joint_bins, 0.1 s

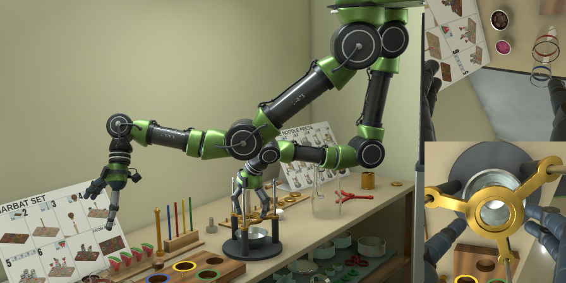R joints -37 4 98 -24 -71 -142, 479 20 136, -1 -1 -100, -100 0 1, 71, tips 0 -44 145, 12 43 147, -12 43 147. L joints 20 45 58 -27 -101 -46, 728 506 275, 47 14 -87, -80 49 -35, 126, tips 0 75 145, 12 -74 147, -12 -74 147. Torso joints 752. Base. Camera -222 1636 744, 45 -87 -20, -89 -45 -5

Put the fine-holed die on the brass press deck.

128 128 130 128 126 127 140 128 128 128 128 128 128 128 128 128 128 128 128 128 128 128 255 128 128 128 128 128 128 128 128 128 128 128 128 128
